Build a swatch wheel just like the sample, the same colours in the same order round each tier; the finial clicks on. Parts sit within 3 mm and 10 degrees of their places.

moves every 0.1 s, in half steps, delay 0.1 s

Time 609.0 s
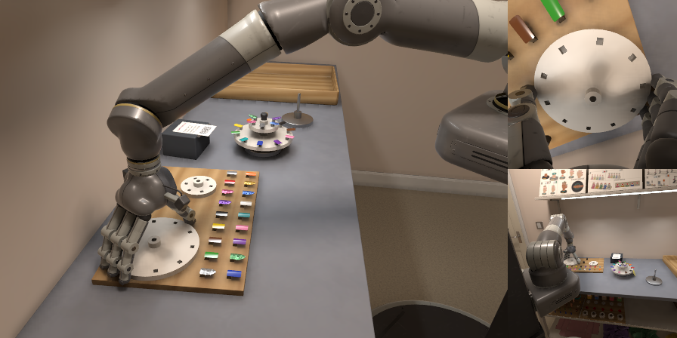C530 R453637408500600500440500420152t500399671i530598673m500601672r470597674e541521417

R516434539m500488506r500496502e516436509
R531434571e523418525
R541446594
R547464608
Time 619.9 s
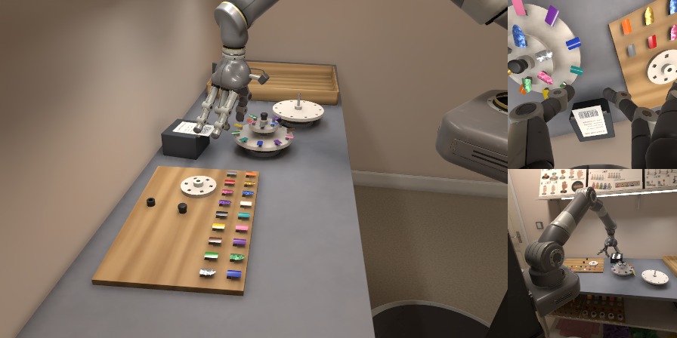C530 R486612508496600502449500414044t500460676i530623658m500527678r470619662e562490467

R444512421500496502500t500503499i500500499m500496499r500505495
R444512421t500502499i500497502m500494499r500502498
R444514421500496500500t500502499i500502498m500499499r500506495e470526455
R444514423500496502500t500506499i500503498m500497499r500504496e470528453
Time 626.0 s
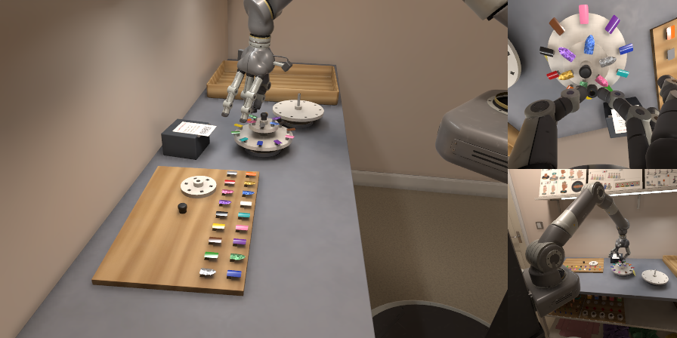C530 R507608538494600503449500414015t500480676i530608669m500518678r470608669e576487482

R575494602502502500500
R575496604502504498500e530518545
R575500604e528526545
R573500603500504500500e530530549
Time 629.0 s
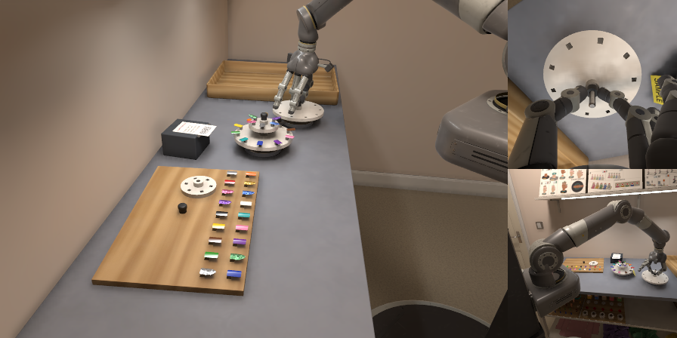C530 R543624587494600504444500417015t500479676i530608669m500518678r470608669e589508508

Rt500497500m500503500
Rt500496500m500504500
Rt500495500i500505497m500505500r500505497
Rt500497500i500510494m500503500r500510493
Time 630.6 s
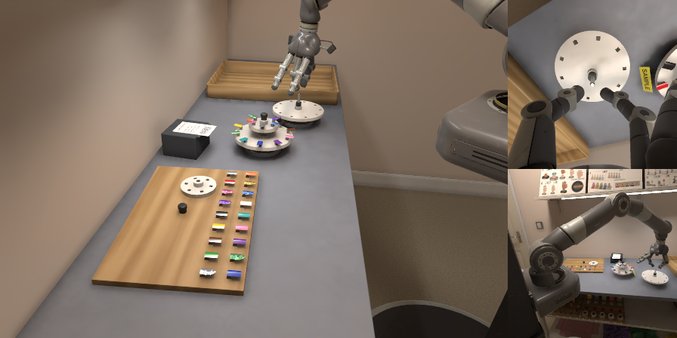C530 R543609587494600504444500417026t500474676i530622659m500523678r470625657e591501505

R493500478500504500500t500505499i500502498m500496500
R482498453500510500500
R470494421498516500500m500496500e476452453
R461494400498520500500m500497499r500499501e471444441
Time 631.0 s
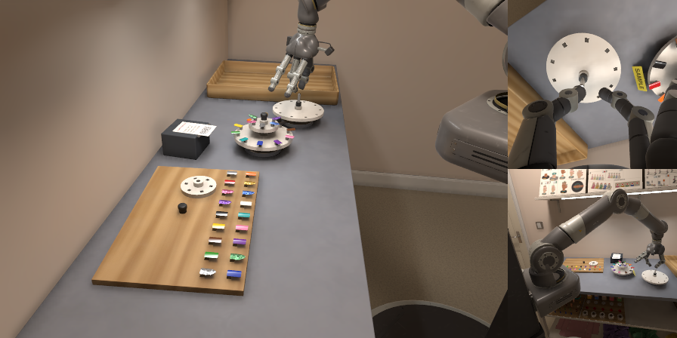C530 R539609577494600504438499421018t500478676i530621660m500520678r470625657e588494499

R457494388498522498500t500505499i500499501m500494498r500493506
R456494384496522498500t500501500i500503497m500499500r500500501
R456498384496522500500t500503499i500501499m500496499r500497502
R456502384496522500500t500500501i500504496m500501501r500503497
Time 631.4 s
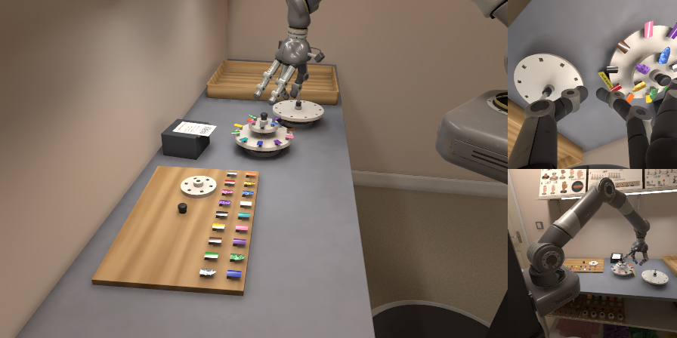C530 R531608555495600503427498431013t500481675i530621660m500517677r470622660e584485488

R456506384496522500500t500499501i500505496m500502501r500503497
R454510384496524500500
R456516386496522500500t500499500r500502499e467484438
R456518386498522500500i500501499e467488438
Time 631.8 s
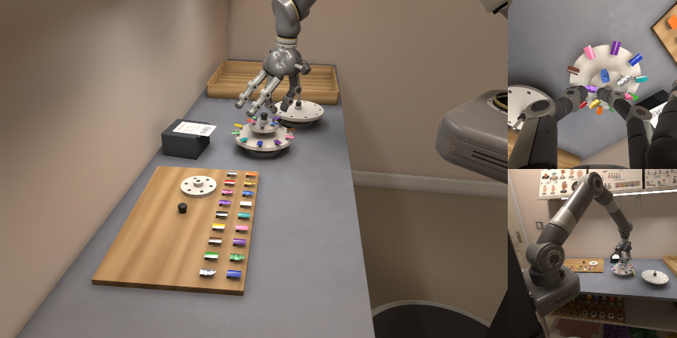C530 R519610526495600502415496447015t500480676i530625657m500518678r470625656e577477471

R456520384498522500500e471492441
R456522386496522502500e471496441
R456522386496522502500e471500441
R457522388498522500500
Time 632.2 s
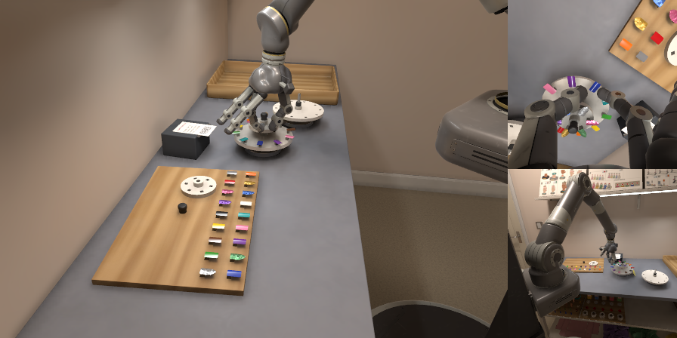C530 R510615500494600501407495464015t500480676i530625657m500518678r470625657e570476458

R456522386498522502500
R456524386496522502500
R456524386496522502500
R457524388498522502500
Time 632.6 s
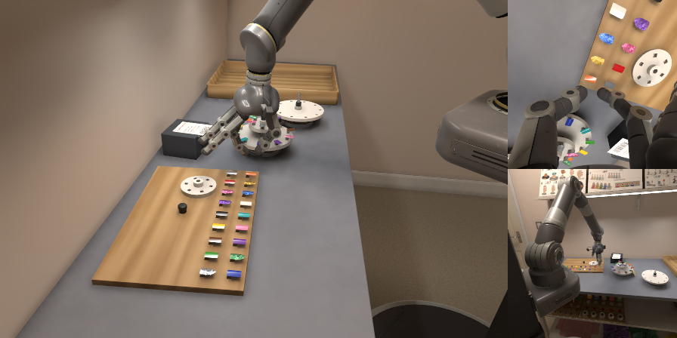C530 R500621474493600501402494481015t500480676i530625657m500518678r470625657e563478444

R456526386498522502500
R456524386498522502500e474524423
R459526390498522502500e476526421
R461524396498520502500
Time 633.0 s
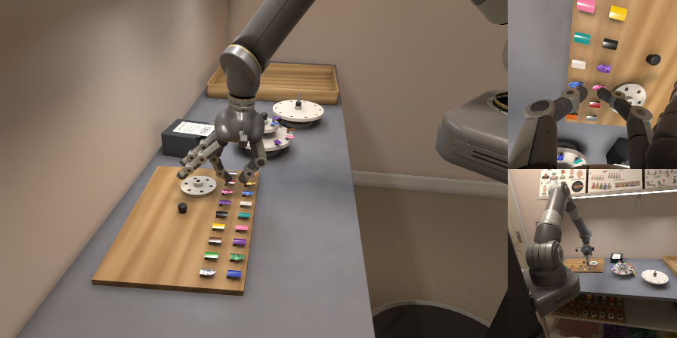C530 R491626452493600501400493496015t500480676i530625657m500518678r470625657e559482431

R470518419498516502500
R479512445498510502500
R491506474500506502500
R498502494
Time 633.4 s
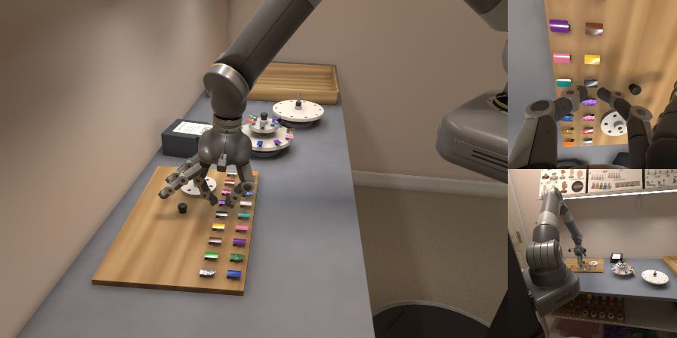C530 R485629436492600501401492507015t500480676i530625657m500518678r470625657e555487419

hold
hold
hold
R500510500
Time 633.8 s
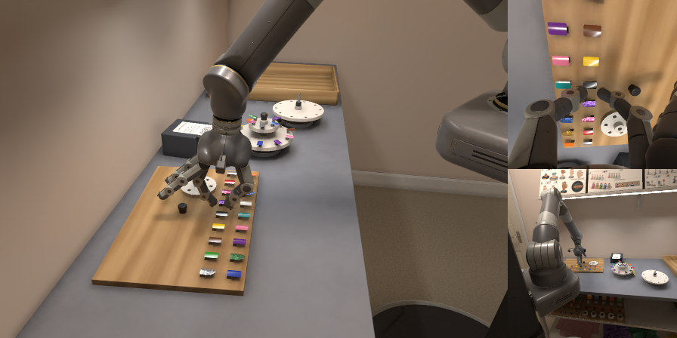C530 R485630436491600501401491508015t500480676i530625657m500518678r470625657e555488418

R500522502
R498522502
R498516500t500504500m500497500
R502510500t500505500m500496500
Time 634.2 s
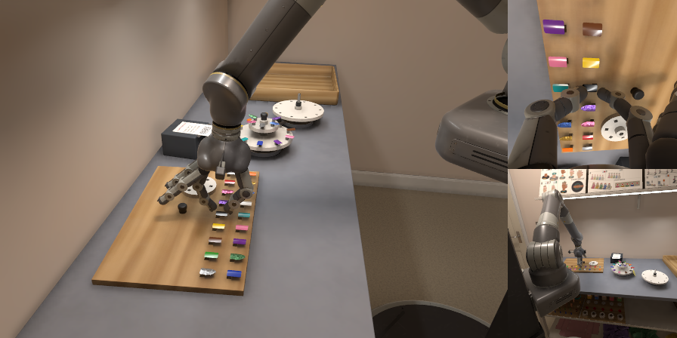C530 R485634436491600501401491508014t500480676i530625657m500518678r470625657e553490418

R502506500m500496500
Rt500505500m500496500
Rt500505500m500496500
Rt500499500m500495500
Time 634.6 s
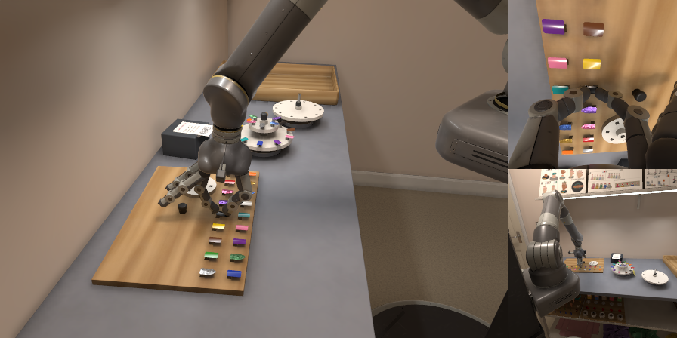C530 R485634436491600501401491508005t500485676i530625657m500513678r470625657e553491418

Rt500499500m500495500
Rm500495500
Rt500503499m500498499
Rt500506498i500496503m500494497r500497502
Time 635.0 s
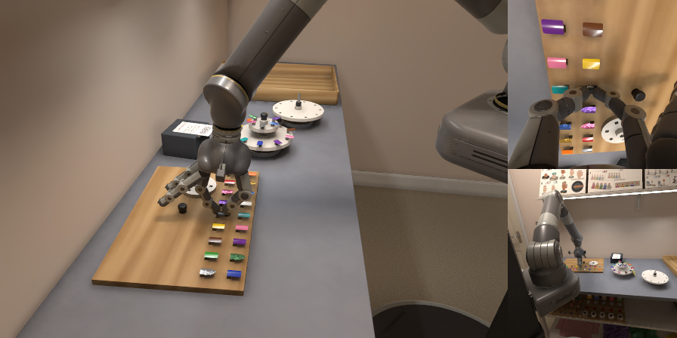C530 R485634436491600501401491508004t500484676i530625657m500510678r470625657e553491418

R502498500t500507498i500493506m500493497r500493506
R502490502i500493506m500493497r500493506
R502470504i500492506r500492506
R507452514i500492506r500492506
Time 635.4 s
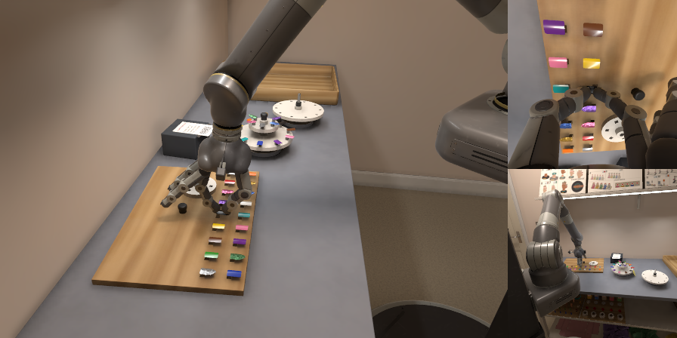C530 R485631436491600501401491508003t500485676i530617663m500511678r470617663e555489418

R522442543i500492506r500492506
R536440572500500498500i500492505r500492505
R549452594498500496500i500493504
R555470605e527470555
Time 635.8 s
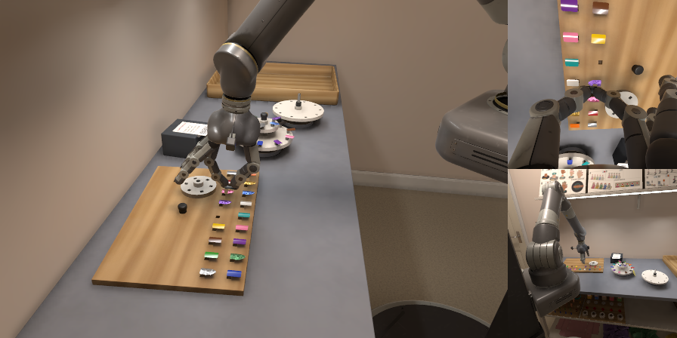C530 R491620448492600501401492508003t500485676i530608670m500511678r470608670e560481423

R557480609500500496500i500495503r500495503
R557482607i500495503r500495503
R557484609500500496500
R557486611500500496500
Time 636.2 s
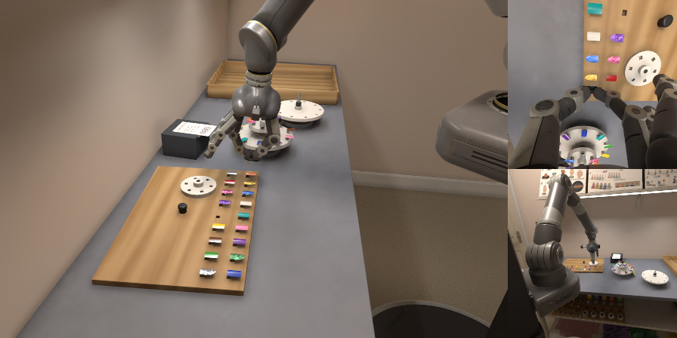C530 R505615475494600500400494507003t500485676i530601673m500511678r470602673e567474440

R555484611500500496500
R557484609500500496500
R557484611500500496500
R557484611502500496500e516502547
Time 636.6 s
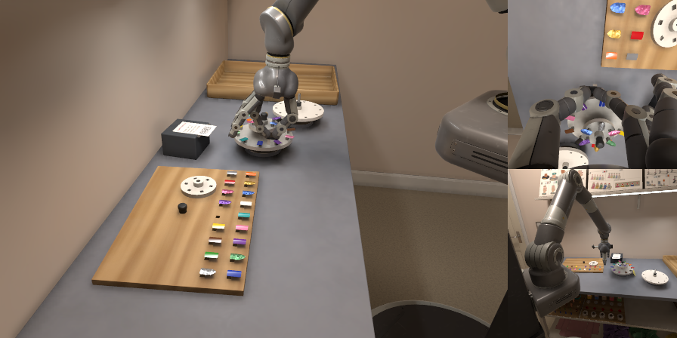C530 R517612497496600500400496507003t500485676i530601674m500511678r470601673e571473450

R557484611e514504545
R557484607500500496500
R559486611
R559490611500500496500
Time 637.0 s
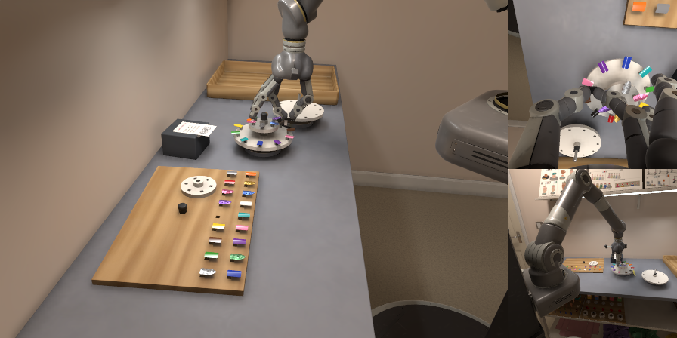C530 R529608521499600500400499507003t500485676i530601674m500511678r470601673e575473461

R557496609
R555502609502502498500
R557508611502502498500
R559514611502500496500e509544564
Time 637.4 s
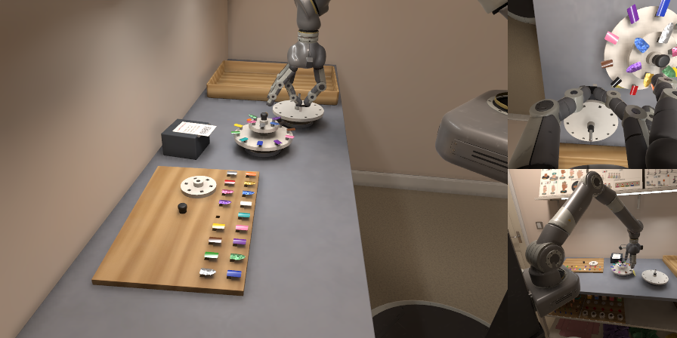C530 R544608549501600500400501507003t500485676i530601674m500511678r470601673e580480479

R557520609e509552566
R555524607500500498500e513556567
R555524605500500498500
R553524600502500498500
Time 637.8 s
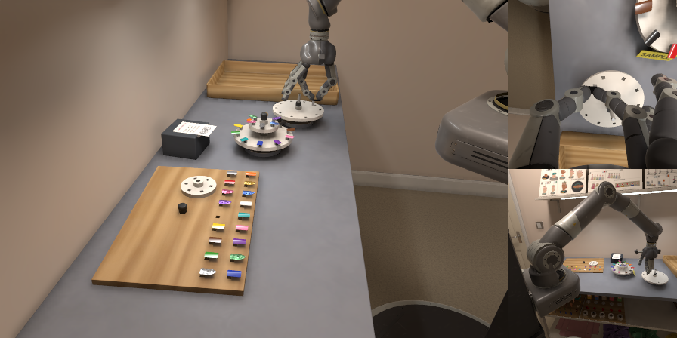C530 R557613573504600499400504507003t500485676i530601674m500511678r470601673e583493494

R542520578
R527512553
R511506525
R504502506
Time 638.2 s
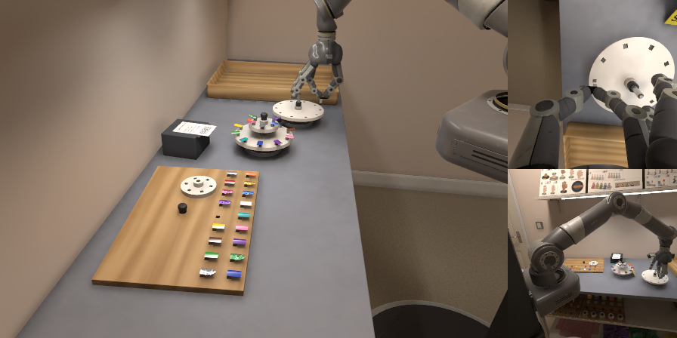C530 R564617586504600499400504507003t500485676i530601674m500511678r470601673e586502503

hold
hold
hold
hold
R498514498
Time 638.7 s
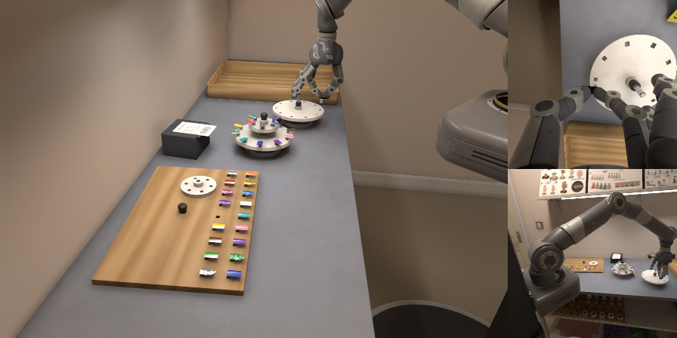C530 R564616586504600500400504507003t500485676i530601674m500511678r470601673e586501502

R496526494
R498526496
R500518498
R502514500
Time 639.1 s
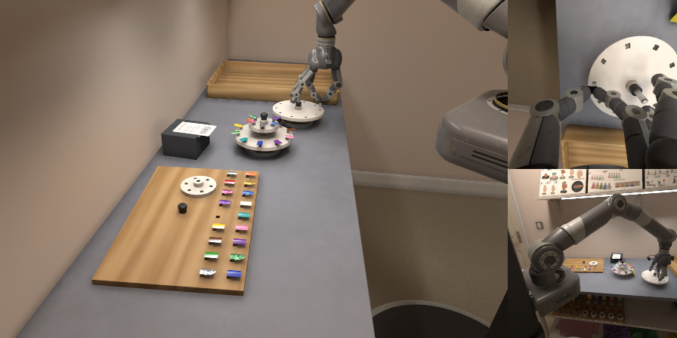C530 R563621585504600500400504507003t500485676i530601674m500511678r470601673e586504503

R500512500
R500512500
R500510500
hold
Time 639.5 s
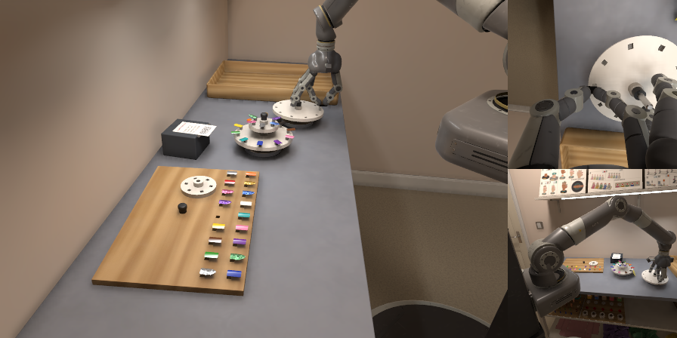C530 R563624585504600500400504507003t500485676i530601674m500511678r470601673e586505504

hold
R500500498
hold
R500500502500498500500
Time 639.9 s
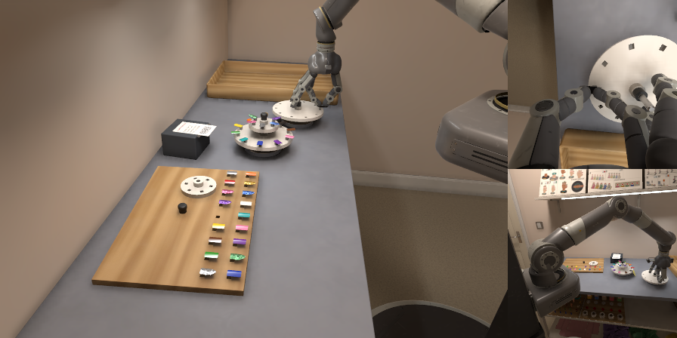C530 R563624585504600500400504507003t500485676i530601674m500511678r470601673e585505504

R500500508500488500500
R501500516500478500500
R497500526500464500500
R496500536500450500500
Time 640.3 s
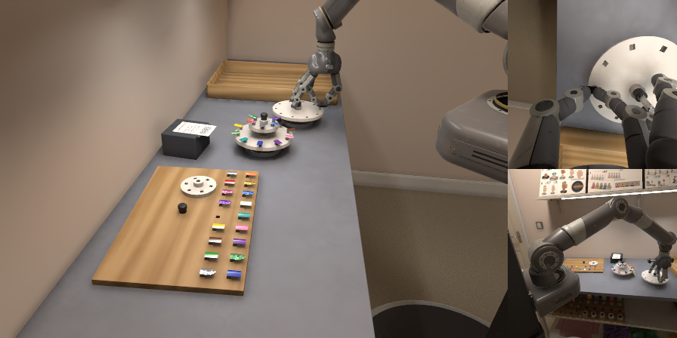C530 R563624588504600500400504495003t500485676i530601674m500511678r470601673e587508506

R490500541500444500500
R488500537500446500500
R489500529500458500500
R491500518500472500500r500499500
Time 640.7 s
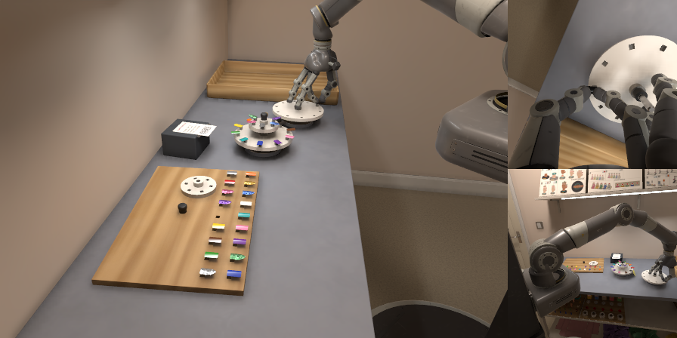C530 R562624595504600502409504459003t500485676i530601674m500511678r470601673e590514510

Rt500503498i500506497m500496497r500505497
R500498502t500498499i500515490m500502499r500515490
R500498500502500502500t500495500i500520486m500506500r500520487
Rt500494500i500518486m500507500r500516489
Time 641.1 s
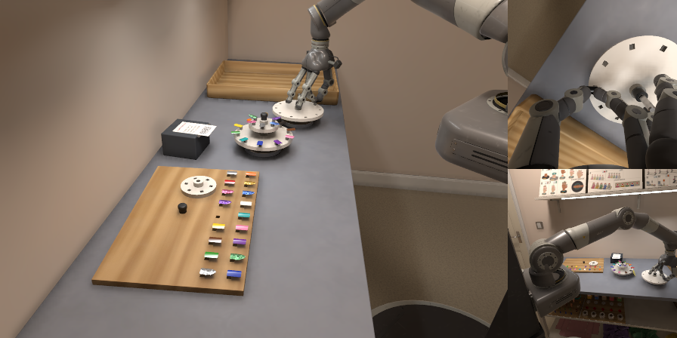C530 R560624598504600502415504448004t500485676i530607671m500512678r470606670e591517512

R500500500500500500500r500511491
Rt500498500m500502500
hold
Rr500504496
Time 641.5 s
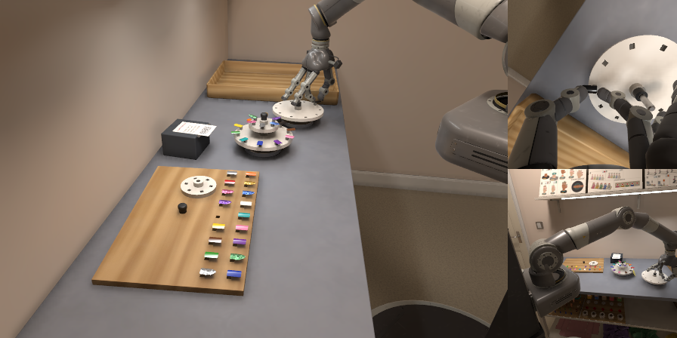C530 R560624598504600502415504448015t500480676i530624657m500518678r470622660e591516511

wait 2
R498476494
R495454484
R482446455500504500500e484436467
R466454422498508500500e473420447
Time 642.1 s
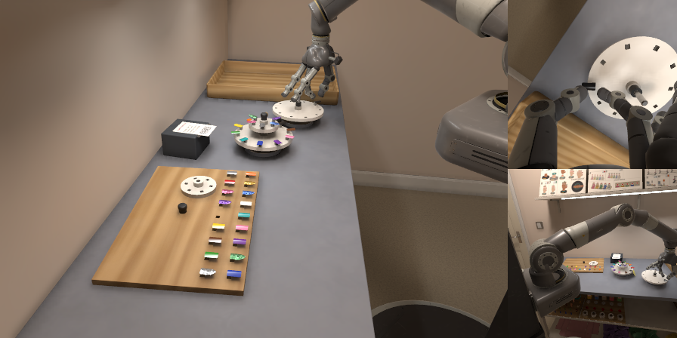C530 R560618595503600503415504448015t500480676i530624657m500518678r470622659e590508507

R455468398498510502500e473416437
R452486386498512502500
R452496384498512500500
R450498382498512500500
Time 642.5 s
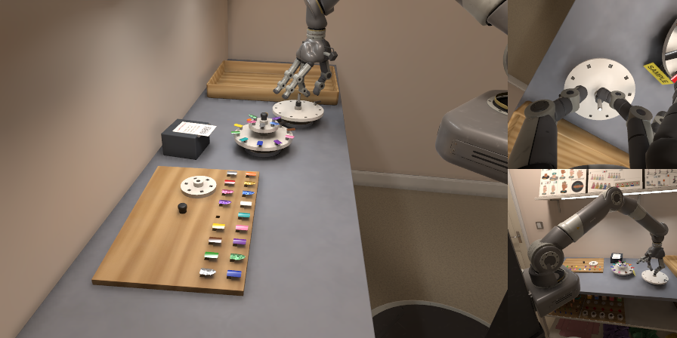C530 R551612575502600502411503454015t500480676i530624657m500518678r470622659e585494497

R450500382496512502500
R452500382496510502500
R452500384498510502500
R450500382498512502500e477468433
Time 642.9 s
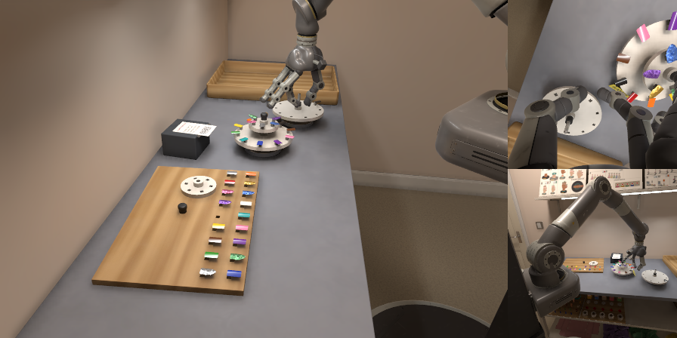C530 R539612546500600501407501463015t500480676i530624657m500518678r470622659e580480479

R450500382498512502500
R450500384498510502500
R452498384498510502500
R452498384498510502500
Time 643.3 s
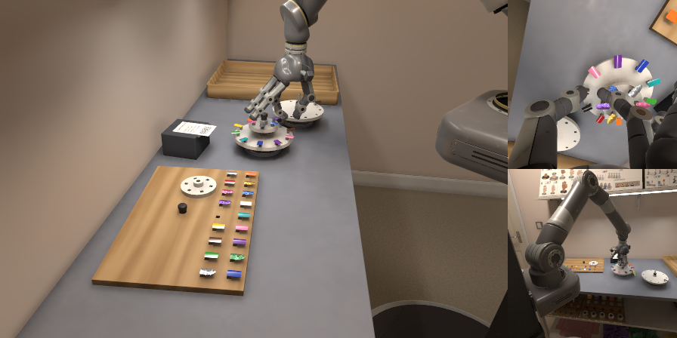C530 R529612523499600500404499471015t500480676i530624657m500518678r470622659e576476468

R452500382498512502500
R452502384498512502500
R452500384498510502500e483492433
R450500382498510502500
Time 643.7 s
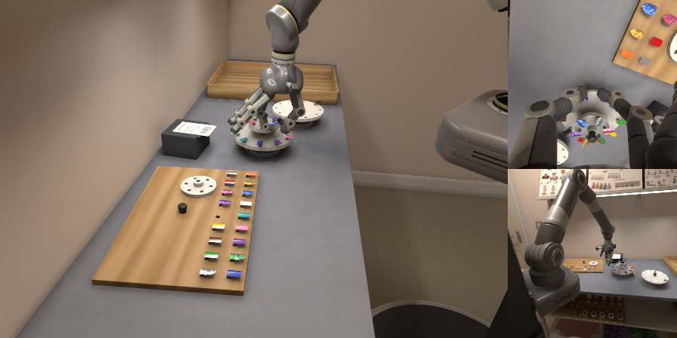C530 R518612497497600500402497480015t500480676i530624657m500518678r470622659e573472454

R450506382498510502500
R452512386500512502500
R452516386500512502500
R452520384498510504500
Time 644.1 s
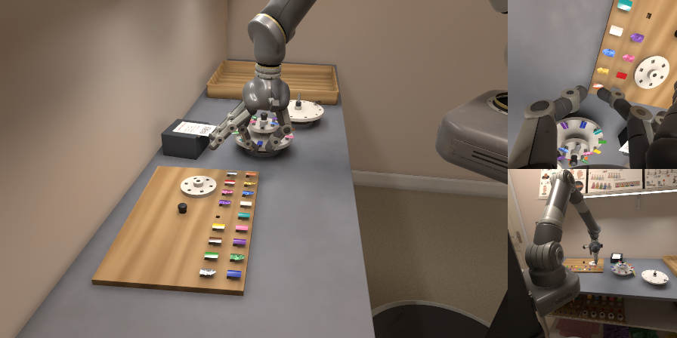C530 R506614467496600500401496490015t500480676i530624657m500518678r470622659e568473435

R452526386498510504500
R455532388500510502500
R452532386500510502500e474534427
R454532386500510504500e476536427
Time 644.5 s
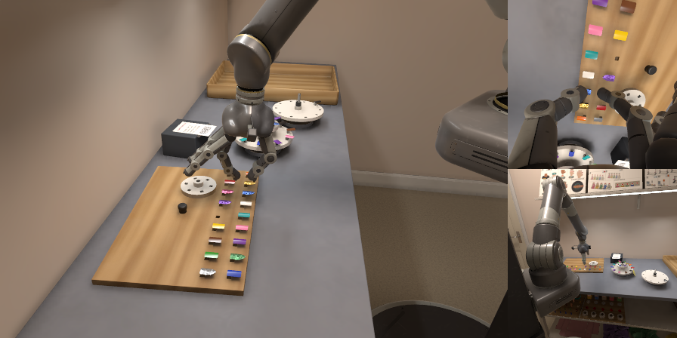C530 R496619445494600500400494497015t500480676i530624657m500518678r470622659e563477425

R455532390500510504500e479538431
R457530398498510504500e483540437
R468526417498508502500
R479516445500504502500
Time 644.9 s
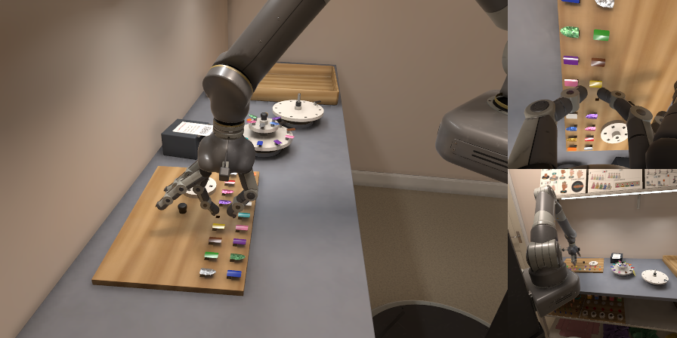C530 R486627420492600501400492505015t500480676i530625657m500518678r470622659e558486409

R489506475
hold
hold
hold
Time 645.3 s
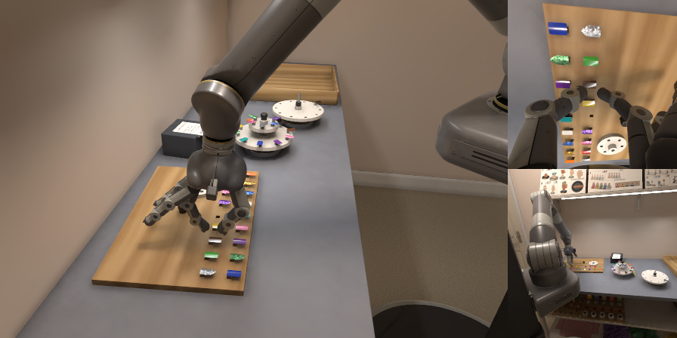C530 R483629413492600501401492507015t500480676i530625657m500518678r470622659e558489404

R500514500
R500526500
R500526502
R500516500t500504500m500497500r500503497
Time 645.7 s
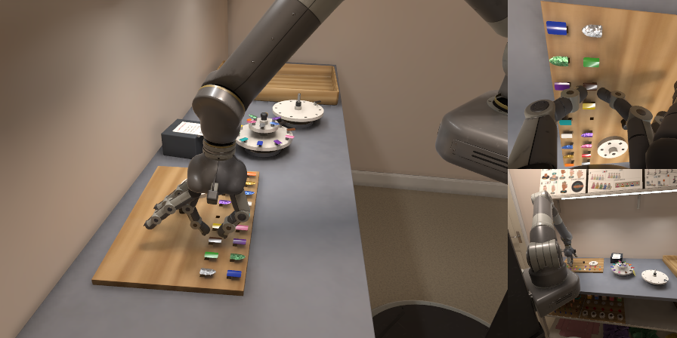C530 R483633413492600501401492507015t500480676i530625657m500518678r470622659e556492404

R500508500t500505500m500496500
R500504500t500505500m500496500
R500502500t500505500m500496500r500503497
Rt500502500m500496500
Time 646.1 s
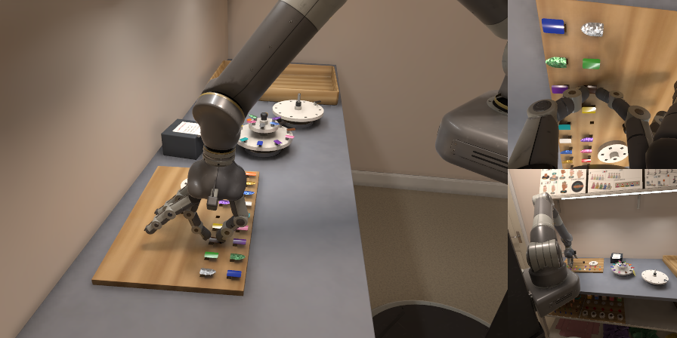C530 R483634413492600501401492507007t500484676i530625657m500514678r470621660e555493404

Rt500499500m500496500
Rm500496500
Rm500495500
Rt500502500m500499500
Rt500505499i500498502m500495498r500503498
